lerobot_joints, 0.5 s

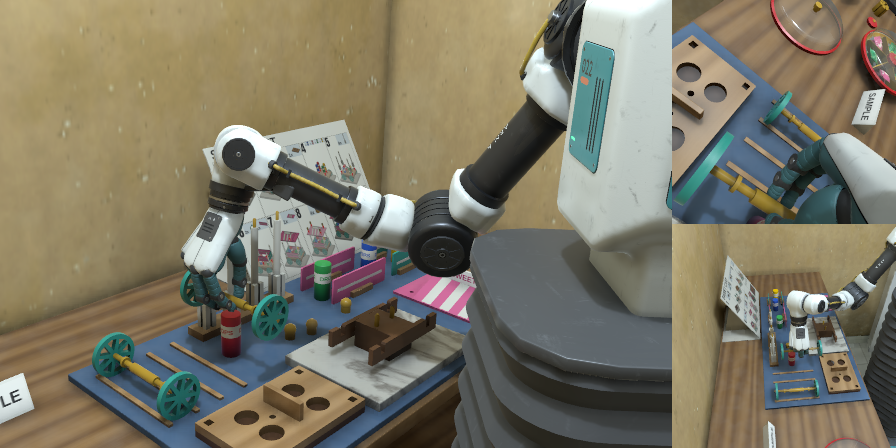R joints 21 19 95 32 -103 -45, 457 -319 134, -21 -27 -94, 60 72 -34, 9, tips 15 33 124, 24 57 125, 6 58 125, -10 42 56, -22 42 51. Torso joints 432. Base. Camera 298 663 617, 1 -94 -34, -100 -2 3
{"j1.pos": 21.1, "j2.pos": 18.9, "j3.pos": 94.7, "j4.pos": 32.3, "j5.pos": -103.0, "j6.pos": -44.7, "grip.pos": 9, "thumb_x.pos": 15.2, "thumb_y.pos": 33.5, "thumb_z.pos": 124.0, "index_x.pos": 24.1, "index_y.pos": 57.4, "index_z.pos": 125.3, "middle_x.pos": 6.4, "middle_y.pos": 57.8, "middle_z.pos": 125.3, "ring_x.pos": -10.3, "ring_y.pos": 42.0, "ring_z.pos": 56.1, "little_x.pos": -22.0, "little_y.pos": 41.8, "little_z.pos": 51.0, "t1.pos": 431.5, "forward.pos": 0.0, "left.pos": 0.0, "turn_left.pos": 0.0}

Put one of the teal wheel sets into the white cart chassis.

{"j1.pos": -7.5, "j2.pos": 40.8, "j3.pos": 124.8, "j4.pos": 50.7, "j5.pos": -93.2, "j6.pos": -25.4, "grip.pos": 0, "thumb_x.pos": 16.3, "thumb_y.pos": 44.2, "thumb_z.pos": 120.6, "index_x.pos": 22.9, "index_y.pos": 51.4, "index_z.pos": 123.4, "middle_x.pos": 5.7, "middle_y.pos": 52.2, "middle_z.pos": 122.1, "ring_x.pos": -10.5, "ring_y.pos": 42.2, "ring_z.pos": 56.0, "little_x.pos": -21.6, "little_y.pos": 41.8, "little_z.pos": 50.8, "t1.pos": 431.5, "forward.pos": 0.0, "left.pos": 0.0, "turn_left.pos": 0.0}
